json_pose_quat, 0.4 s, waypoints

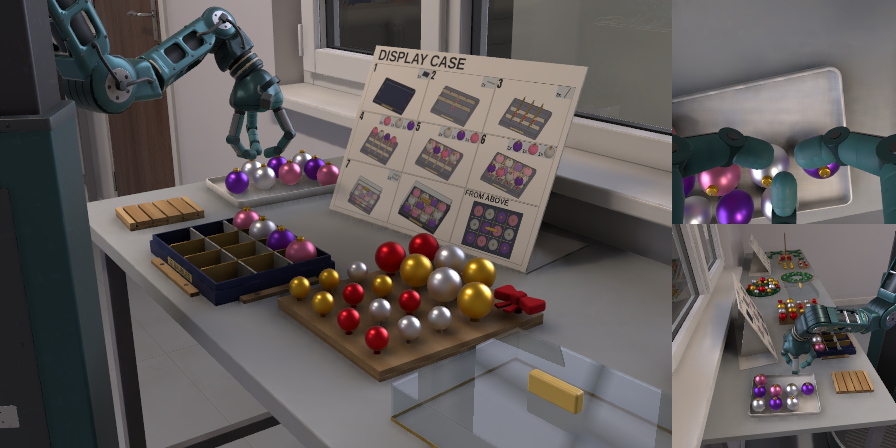R 369 -317 80, -1 0 -100, 27 96 0, 17, tips 0 -17 136, 15 9 136, -15 8 136. Base. Camera -1078 -404 449, 94 -3 -33, -4 -100 -3
{"arm": {"position": [0.369, -0.317, 0.080], "rotation": [0.006, -0.134, -0.991, 0.001], "gripper": 0.017, "thumb": [0.000, -0.017, 0.136], "index": [0.015, 0.009, 0.136], "middle": [-0.015, 0.008, 0.136]}, "base": [0.000, 0.000, 0.000]}

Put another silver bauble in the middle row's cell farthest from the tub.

{"arm": {"position": [0.420, -0.320, 0.076], "rotation": [0.000, -0.134, -0.991, -0.001], "middle": [-0.015, 0.009, 0.136]}}
